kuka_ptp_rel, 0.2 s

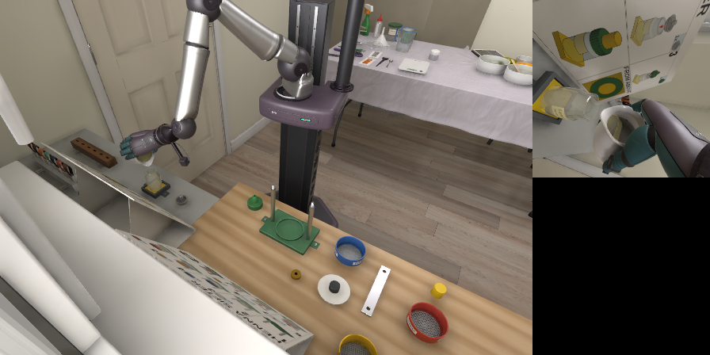R joints 45 54 16 104 54 -55 -94, 442 -417 133, -38 -69 -61, 86 -50 3, 84, tips 15 -2 126, 21 97 127, 4 96 126, -12 93 122, -28 94 107. Torso joints 719. Base. Camera 1053 343 771, -69 -31 -66, -41 91 0

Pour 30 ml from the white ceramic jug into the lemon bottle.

PTP_REL {A1 -1.53, A2 0.65, A3 -0.43, A4 -0.34, A5 0.69, A6 -2.65, A7 -1.22}
GRIP(68.5)
